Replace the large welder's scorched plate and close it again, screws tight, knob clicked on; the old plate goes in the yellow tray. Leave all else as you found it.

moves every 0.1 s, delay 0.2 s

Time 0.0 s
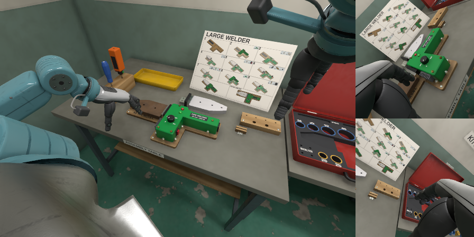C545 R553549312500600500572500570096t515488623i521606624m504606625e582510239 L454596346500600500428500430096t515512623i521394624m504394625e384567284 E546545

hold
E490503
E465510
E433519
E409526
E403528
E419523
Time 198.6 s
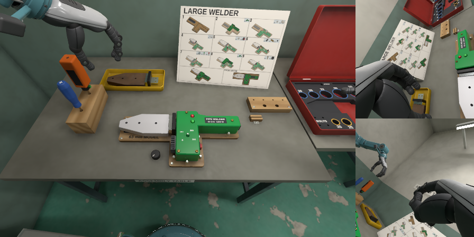C554 R600576313432558544451419531000t533578595i529610621m506540565e633551220 L458560333494600508433502426049t515485624i524421626m506421625e380530283 E506553

L534534467498465496500e536493534
L531544468498466496500
L525553471498469497500
L520560475498474497500
L514564479498479497500e544528523
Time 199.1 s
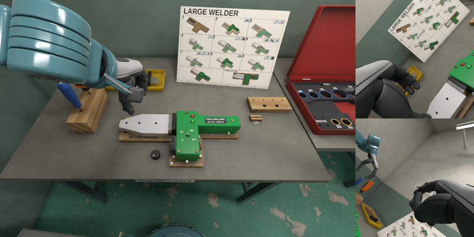C554 R600576313432558544451419531000t533578595i529610621m506540565e633551221 L475580315497600502489502401049t515485624i524421626m506421625e401531301 E506553

L508565482499483498500e537529515
L504558487500487499500e527534508
L502548491499492499500e516534502
L500531496e508521499
L500513499500499500500
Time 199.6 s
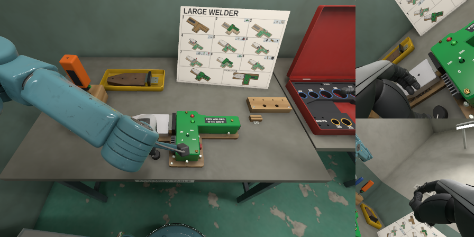C554 R600576313432558544451419531000t533578595i529610621m506540565e633551220 L480612307500600500518500402049t515485624i524421626m506421625e419548309 E506553

hold
hold
L500501500t500499500i500501500
L500508500500501500500t500495500i500505500m500505500
L500516500500502500500
L500519500t500495500i500506500m500505500
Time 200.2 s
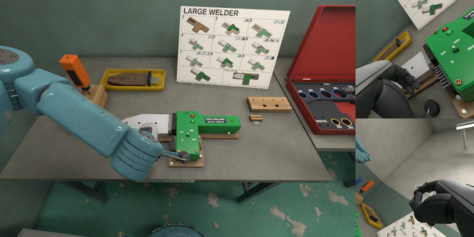C554 R600576313432558544451419531000t533578595i529610621m506540565e633551220 L480616306500600500518500402048t515485624i524422626m506421625e420551308 E506553

L500518500t500496500i500506500m500505500
L500514500t500496500i500506500m500505500
L500509500t500496500i500506500m500505500
L500504500t500496500i500506500m500505500
Lt500496500i500506500m500505500
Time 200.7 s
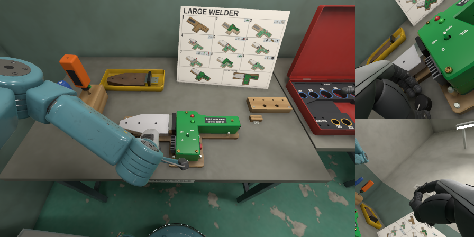C554 R600576313432558544451419531000t533578595i529610621m506540565e633551220 L480625306500600500517500401032t515478624i524431626m506430625e420556308 E506553

Lt500496500i500506500m500505500
Lt500501500i500501500m500505500
Lm500505500
Lt501489498i499507498m500503499
Lt502471491i498515495m499509495
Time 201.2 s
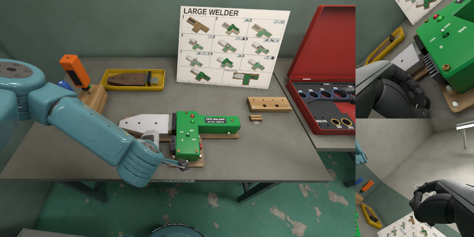C554 R600576313432558544451419531000t533578595i529610621m506540565e633551220 L480625306500600500517500401026t515477625i524436626m506437626e420556308 E506553

L500499500t503465487i497518493m499512493
L500496500m499513494
L500492500i496519493m500514493e500492502
L500485500t504467487m500515493
L500481500
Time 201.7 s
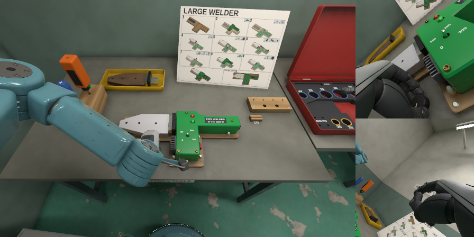C554 R600576313432558544451419531000t533578595i529610621m506540565e633551220 L480624306500600500517500401020t515473624i524438626m505437625e420555308 E506553

L500487500t504466486i497520492
Lt504465486i497521492m500516493
Lt504464485
Lt504464484m499517492
Lt504463483i495521491
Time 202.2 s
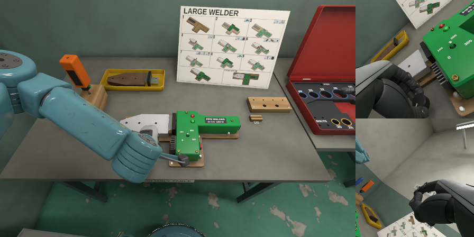C554 R600576313432558544451419531000t533578595i529610621m506540565e633551220 L480618306500600500517500401020t515473624i525438626m507437625e419552308 E506553

Lt505462483m499518491
L505492502t505462483i495523491m500519491
L513480505500501500500t505461482i496523490
L524468510t506460481m498520490e519476507
L534461514500501500500t506459481i495524490e530462508
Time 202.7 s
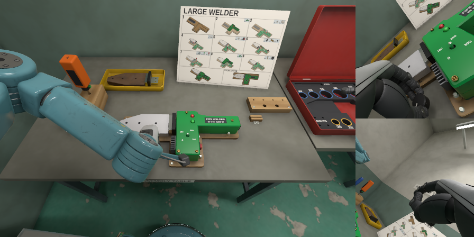C554 R600576313432558544451419531000t533578595i529610621m506540565e633551220 L482616307500600500516500401021t515473624i524438626m508437625e421550309 E506553

L542462517t507458480m497521489e535465506
L547469518500502500500e537478503
L540487515e532493501
L524509509e521506500
L510518504500501499500t509458479m498522488e509510500
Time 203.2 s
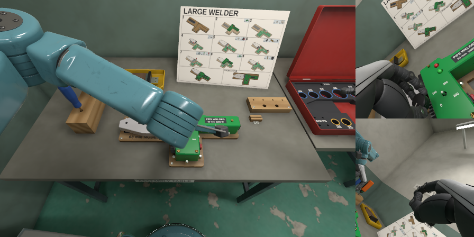C554 R600576313432558544451419531000t533578595i529610621m506540565e633551221 L502598315499600500514500401017t514472624i531444624m507436625e439537312 E506553

L503511501
hold
L500500500t509458479i488520490
hold
L499502500500489500500
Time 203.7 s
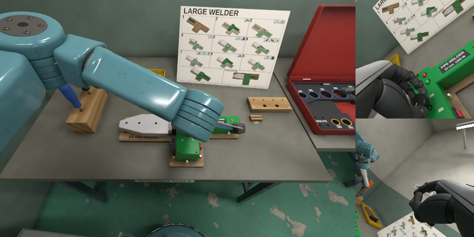C554 R600576313432558544451419531000t533578595i529610621m506540565e633551220 L507603317500600500513500401017t515472624i531443625m507436625e441539312 E506553

L499505500500470500500t509458479i488521489e526502498
L500507499500468500500e530493497
L500507499500482500500e519491497
L499507500e506495499
L499507500
